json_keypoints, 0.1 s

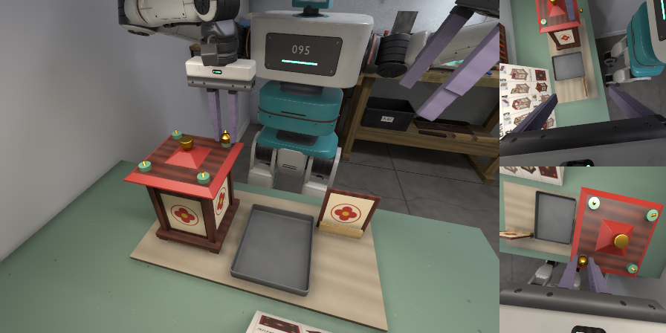R 422 -101 270, 0 0 -100, 14 -99 0, 25. L 386 245 409, 3 -31 -95, -100 -8 0, 128. Base. Camera 840 122 552, -73 -28 -62, -37 93 1
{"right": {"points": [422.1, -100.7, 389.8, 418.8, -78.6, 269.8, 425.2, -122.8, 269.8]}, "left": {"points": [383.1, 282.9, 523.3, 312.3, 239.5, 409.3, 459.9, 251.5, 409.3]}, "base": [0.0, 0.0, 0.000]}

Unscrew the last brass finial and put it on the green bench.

{"right": {"points": [421.9, -100.9, 389.5, 409.9, -85.7, 269.5, 433.7, -116.2, 269.6]}, "left": {"points": [383.1, 282.8, 523.2, 312.3, 239.5, 409.2, 459.8, 251.4, 409.1]}}
